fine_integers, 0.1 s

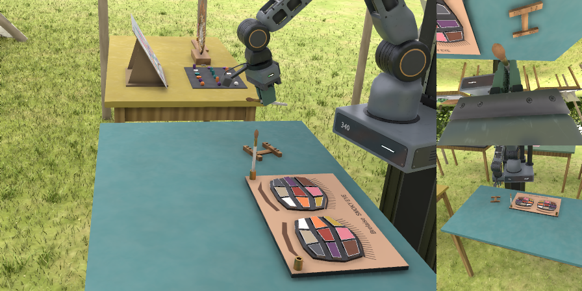R 413 -119 997, -33 -1 -94, 0 -100 1, 7. Base. Camera 1180 1017 1441, -44 -80 -40, -89 46 5
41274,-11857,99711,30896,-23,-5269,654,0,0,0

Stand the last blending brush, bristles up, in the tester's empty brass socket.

43698,-6020,101237,31295,-502,-2681,36,-17,0,0
